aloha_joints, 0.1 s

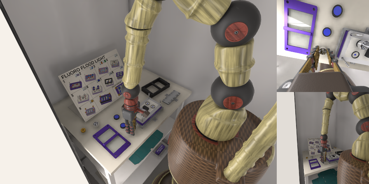R joints -4 17 36 119 0 8 8, 402 27 41, 0 0 -100, -8 -100 0, 28. Torso joints 338. Base. Camera 166 514 775, 29 -70 -66, -93 -38 0
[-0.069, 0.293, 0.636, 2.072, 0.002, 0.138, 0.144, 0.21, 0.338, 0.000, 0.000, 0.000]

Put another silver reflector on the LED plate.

[-0.029, 0.210, 0.596, 2.123, 0.000, 0.212, 0.166, 0.14, 0.338, 0.000, 0.000, 0.000]
